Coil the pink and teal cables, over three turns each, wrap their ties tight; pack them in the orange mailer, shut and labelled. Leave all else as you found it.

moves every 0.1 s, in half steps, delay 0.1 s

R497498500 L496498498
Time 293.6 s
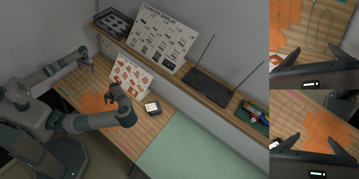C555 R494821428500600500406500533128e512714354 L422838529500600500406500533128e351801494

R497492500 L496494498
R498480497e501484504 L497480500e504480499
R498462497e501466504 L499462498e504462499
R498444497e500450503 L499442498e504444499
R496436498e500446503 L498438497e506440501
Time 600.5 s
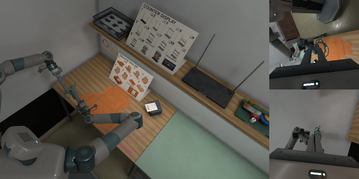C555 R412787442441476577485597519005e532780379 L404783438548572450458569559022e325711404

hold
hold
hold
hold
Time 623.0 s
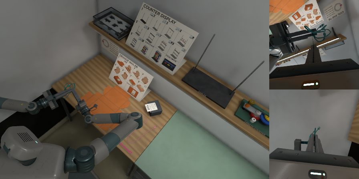C555 R412787442441476577485597519005e532780379 L415774432579500561442468575001e278764389

L491512507486500488500
L490508510476500483500
L489504511470500478500
L488502514466500476500
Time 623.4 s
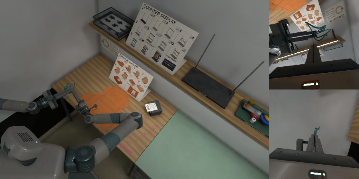C555 R412788442441476577485597519005e532780379 L414776434579500561441477577001e277768387

L488502514465500474500e491516489
L488502514463500475500e491514489
L488504514462500474500e491516489
L488502514461500472500
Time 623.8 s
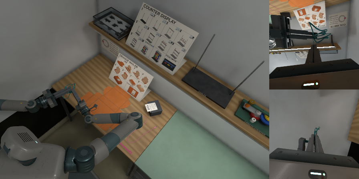C555 R412788442441476577485597519005e532780379 L412776437580501561439503580001e275771385

L487504515461500472500
L489502511463500473500
L490506510469500476500
L491506507473500478500
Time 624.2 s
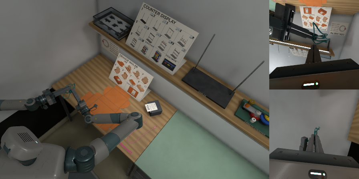C555 R412787442441476577485597519005e532780379 L410777440580503560442531576001e273775383

L492506509473500478500
L491504507473500478500
L492506506474500480500
L495502504482500486500
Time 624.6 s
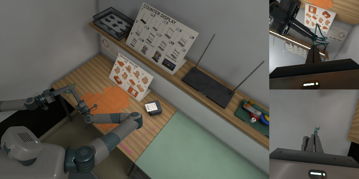C555 R412787442441476577485597519005e532780379 L409779441580503560448551569001e273780380

hold
L499498498
hold
hold
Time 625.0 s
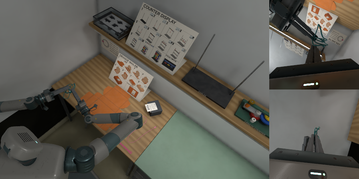C555 R412787442441476577485597519005e532780379 L408779442580503559451559564001e272781380

L497502502490500490500
L494506505479500483500
L492510509472500477500e499522488
L492508509469500476500e500520490
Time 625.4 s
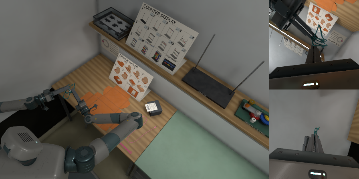C555 R412787442441476577485597519005e532780379 L408780443581502559453564561001e272783379

L492508506469500476500e501522489
L494508505472500477500e503528488
L495510504473500478500
L495510504473500478500
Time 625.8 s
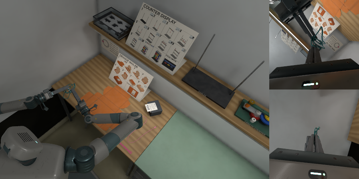C555 R412787442441476577485597519005e532780379 L407782444581502559464580547001e272787377

L495510504474500480500
L495508504477500480500
L497508502478500482500
L498506501479500483500
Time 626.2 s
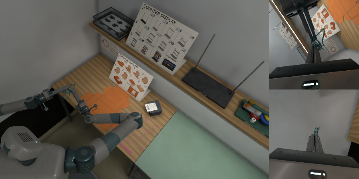C555 R412787442441476577485597519005e532780379 L406784445581501558474591534001e273791374

L497504500486500488500
L499502498
hold
hold
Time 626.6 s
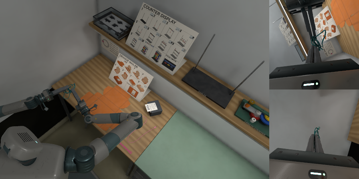C555 R412787442441476577485597519005e532780379 L405785446581501558481595525001e273794373

hold
hold
L499498498499500498500
L497498500495500496500
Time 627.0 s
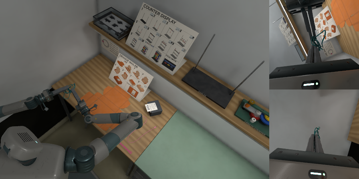C555 R412787442441476577485597519005e532780379 L405785446581501558482595525001e273795373

L497498502494500495500
L497498502494500495500
L497498502495500496500
L495498504
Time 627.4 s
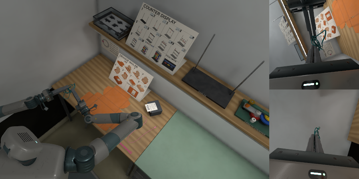C555 R412787442442476577485597519005e532780379 L405785446582501558484596521001e273795373

L495498504498498497500
L495500504498498497500
L495500504495500496500
L494498505
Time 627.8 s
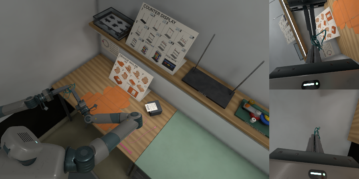C555 R412787443442476577485597519005e532780379 L405785447581500558486597519001e273795372

L494498505496500498500
L494500505498498497500
L495500504496498495500
L495500504
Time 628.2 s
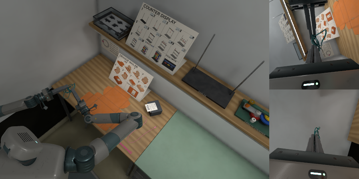C555 R412787443442476578485597519005e532780379 L404786448582501558487598517001e273794373

L495498504498500497500
hold
hold
L496498501500498500500
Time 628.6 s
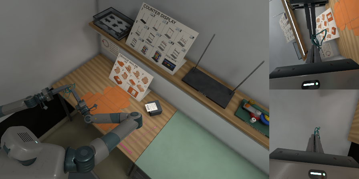C555 R412787443442476578485597519005e532780379 L404786448582500557489598516001e273795372

hold
hold
L497500502495498496500
L495504504489498493500
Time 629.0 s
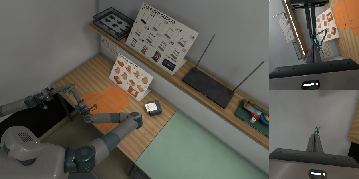C555 R412787443442476578485597519005e532780379 L404786448582500557489598515001e273795372

L495508504486498488500
L495510504485498487500
L496512501482498486500
L496510501483498488500
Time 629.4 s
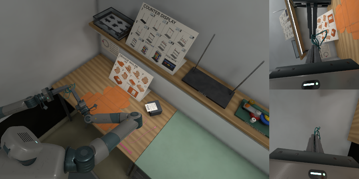C555 R412787443442476578485597519005e532780379 L403787449582500557495600507001e273797371

L497508500488498491500
L498504501494498495500
hold
hold
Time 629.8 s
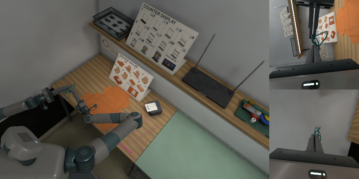C555 R412788443442476578485597519005e532780379 L403789449582500558500600500001e274800370

L496500501
hold
hold
hold
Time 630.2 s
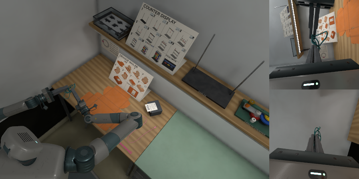C555 R412788443442476578485597519005e532780379 L403789449582500558501600500001e274800370

L499492498511498507500
L501486494518498514500
L502482493525498519500
L502482493525500519500
L502484493523500520500
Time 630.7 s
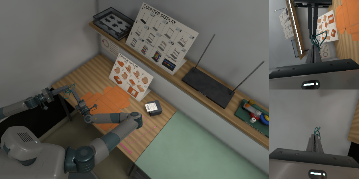C555 R412787443442476578485597519005e532780379 L404787448582500558495600508001e274799371

L502486493523500520500e495468516
L504486492525498519500e495470516
L505486491524500517500e498476514
L505486491524500517500
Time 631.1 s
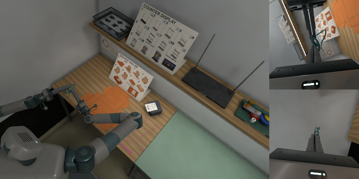C555 R412787442442476577485597519005e532780379 L404785447581501558483596522001e273794373

L504484492523500520500
L507484489527500522500
L507484487528500523500
L507488489524500517500
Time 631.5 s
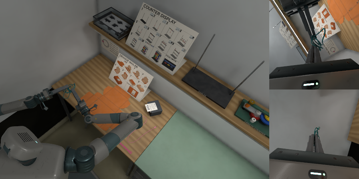C555 R412787442441476577485597519005e532780379 L405783446581501558473589536001e272790375

hold
hold
hold
hold
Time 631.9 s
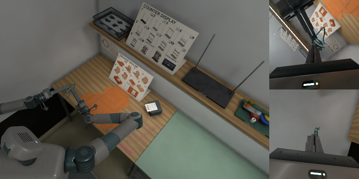C555 R412787442441476577485597519005e532780379 L406782445581501558467583544001e272788376

hold
L501494494510500510500
L502490493521500517500
L504488492530500522500
